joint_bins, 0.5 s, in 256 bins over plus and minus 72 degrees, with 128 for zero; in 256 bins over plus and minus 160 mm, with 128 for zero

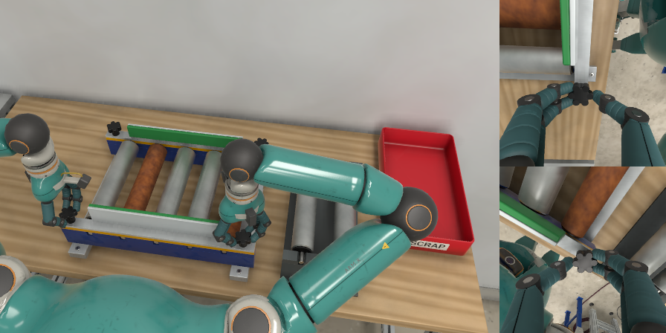R joints 140 82 -59 136 133 -100 146, 302 -171 123, 1 1 -100, 59 -81 0, 25, tips 0 -21 145, 12 21 146, -12 21 146. L joints 130 89 -49 136 -46 105 -93, 301 208 123, -1 0 -100, -100 1 1, 25, tips 0 22 145, 12 -21 146, -12 -20 146. Torso joints 308. Base. Camera -211 -262 920, 66 10 -74, 15 -99 1

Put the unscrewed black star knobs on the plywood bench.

115 125 145 128 128 122 47 20 128 126 129 128 130 129 128 130 129 140 130 114 128 128 124 204 20 128 130 129 128 126 129 128 127 128 127 128 128 128
